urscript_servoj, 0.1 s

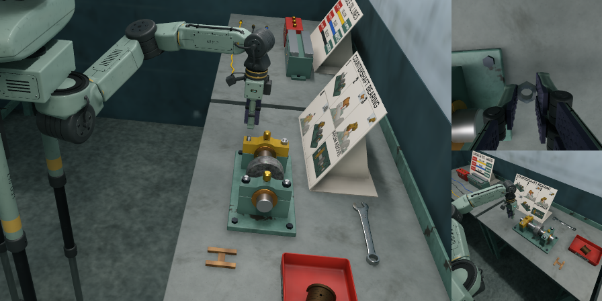R joints -73 107 82 92 -107 -97 -17, 702 221 962, 0 1 -100, 7 100 1, 18. Torso joints 619. Base. Camera 683 -1016 1651, -3 84 -55, 99 8 6
servoj([-1.2782, 1.8756, 1.4232, 1.6080, -1.8756, -1.6996, -0.3044])
rq_move(216)
set_torso([0.619])
set_base([0.000, 0.000, 0.0000])

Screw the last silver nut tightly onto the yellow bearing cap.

servoj([-1.2650, 1.9473, 1.4435, 1.6103, -1.9556, -1.6777, -0.8196])
rq_move(255)
set_base([0.000, 0.000, -0.0001])
